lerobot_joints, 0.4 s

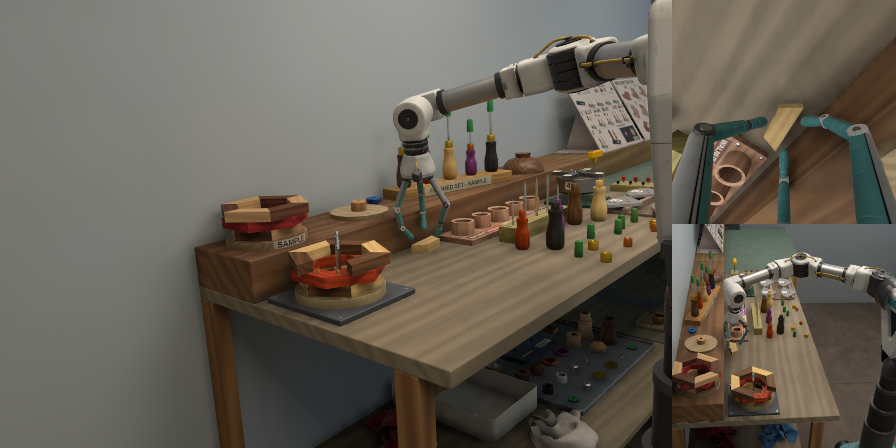R joints 94 47 -107 60 -91 77 -166, 659 -412 47, 4 -16 -99, 100 0 4, 59, tips 0 -36 199, 31 18 200, -31 18 200. Torso joints 380. Base. Camera -88 833 403, 62 -75 -22, -78 -62 -7
{"j1.pos": 93.8, "j2.pos": 47.0, "j3.pos": -107.3, "j4.pos": 59.8, "j5.pos": -90.6, "j6.pos": 77.2, "j7.pos": -166.1, "grip.pos": 34, "thumb_x.pos": 0.0, "thumb_y.pos": -35.9, "thumb_z.pos": 199.1, "index_x.pos": 31.2, "index_y.pos": 17.9, "index_z.pos": 199.7, "middle_x.pos": -31.1, "middle_y.pos": 17.9, "middle_z.pos": 199.7, "t1.pos": 379.7, "forward.pos": 0.0, "left.pos": 0.0, "turn_left.pos": 0.0}

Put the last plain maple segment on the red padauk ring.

{"j1.pos": 90.9, "j2.pos": 45.6, "j3.pos": -107.3, "j4.pos": 57.3, "j5.pos": -90.6, "j6.pos": 75.1, "j7.pos": -163.7, "grip.pos": 34, "thumb_x.pos": 0.0, "thumb_y.pos": -36.1, "thumb_z.pos": 199.2, "index_x.pos": 31.0, "index_y.pos": 18.1, "index_z.pos": 199.0, "middle_x.pos": -30.7, "middle_y.pos": 18.1, "middle_z.pos": 199.1, "t1.pos": 379.6, "forward.pos": 0.0, "left.pos": 0.0, "turn_left.pos": 0.0}
